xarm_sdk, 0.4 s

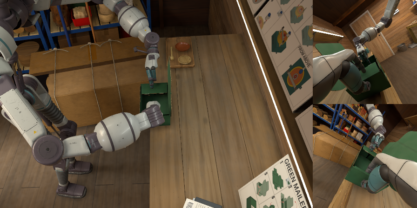R 667 -133 50, 1 17 -99, -3 99 17, 0, tips 22 47 152, 26 70 153, 9 56 78. L 640 92 86, 8 -51 -85, -12 85 -52, 21, tips 21 -28 153, 23 -84 154, 8 -55 81. Base. Camera 826 -1171 1278, -9 68 -73, 100 8 -5
right.set_servo_cartesian([667.3, -132.8, 49.5, 170.3, 1.0, -178.6])
right.set_gripper_position(0)
right.move_thumb(21.7, 46.7, 151.8)
right.move_index(25.8, 69.8, 153.0)
right.move_middle(9.3, 56.1, 78.4)
left.set_servo_cartesian([640.4, 92.4, 85.8, -148.7, 0.1, -171.7])
left.set_gripper_position(149)
left.move_thumb(21.3, -28.2, 152.6)
left.move_index(22.7, -84.1, 153.9)
left.move_middle(8.4, -54.8, 80.8)
base.move(0.0, 0.0, 0.0)

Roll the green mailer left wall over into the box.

right.set_servo_cartesian([666.8, -132.5, 46.6, 170.1, 0.6, -178.5])
right.move_thumb(25.7, 76.4, 138.8)
right.move_index(29.5, 44.3, 140.6)
right.move_middle(9.3, 55.2, 79.7)
left.set_servo_cartesian([639.5, 91.2, 85.5, -150.4, -0.1, -171.6])
left.set_gripper_position(16)
left.move_thumb(21.2, -34.1, 152.8)
left.move_index(22.8, -80.4, 153.5)
left.move_middle(8.5, -53.9, 88.7)
